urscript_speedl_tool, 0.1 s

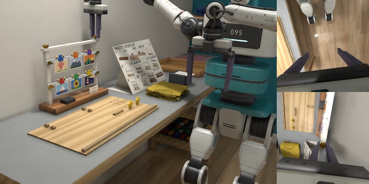R -228 239 1682, -2 100 1, -84 -2 54, 27. L 259 311 1054, 0 100 0, 85 0 -53, 128. Base. Camera 574, 1 31 95, 100 -3 0

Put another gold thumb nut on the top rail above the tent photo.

speedl(in_tool([0.002, -0.001, 0.008, 0.00, 0.00, 0.00]), a=5) # right
rq_move(255) # right
speedl(in_tool([0.000, 0.000, 0.000, 0.00, 0.00, 0.00]), a=5) # left
rq_move(0) # left
set_base([0.000, 0.000, 0.00])
